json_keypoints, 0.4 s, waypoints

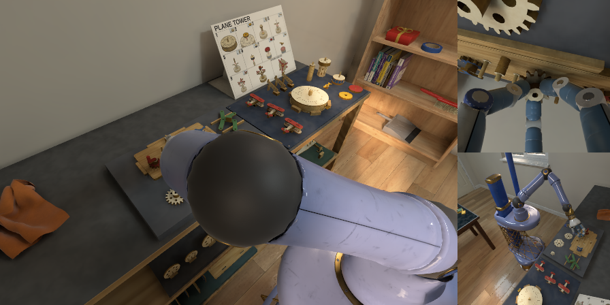R 639 21 69, 66 -36 -66, 54 84 8, 14, tips 0 -14 147, 14 8 147, -13 7 147. Base. Camera 162 329 606, 47 -53 -71, -75 -66 0
{"arm": {"points": [559.4, 64.4, 148.0, 629.5, 7.2, 67.3, 647.8, 35.8, 70.1], "thumb": [0.0, -13.6, 147.4], "index": [14.4, 8.1, 147.3], "middle": [-13.1, 7.4, 147.4]}, "base": [0.0, 0.0, 0.000]}

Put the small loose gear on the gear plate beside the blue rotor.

{"arm": {"points": [560.1, 63.5, 171.1, 634.0, 12.3, 91.0, 644.8, 29.1, 92.6], "thumb": [0.0, -1.0, 139.9], "index": [-2.2, -1.0, 136.8], "middle": [3.5, -1.6, 136.9]}, "base": [0.4, 0.0, 0.000]}
